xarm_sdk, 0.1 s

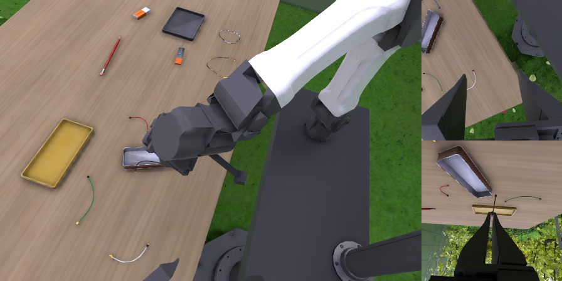R 376 -54 115, 66 -1 -75, 3 100 1, 4. L 256 140 170, 5 -46 -89, -86 44 -27, 75. Camera 275 169 625, 6 -51 -86, -95 -30 12
right.set_servo_cartesian([375.6, -53.7, 114.7, 179.0, 41.4, 177.4])
right.set_gripper_position(45)
left.set_servo_cartesian([256.5, 140.5, 169.7, -163.0, -22.0, -123.7])
left.set_gripper_position(850)

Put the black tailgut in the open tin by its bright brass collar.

right.set_servo_cartesian([393.9, -59.2, 117.3, 178.5, 41.6, 172.9])
right.set_gripper_position(20)
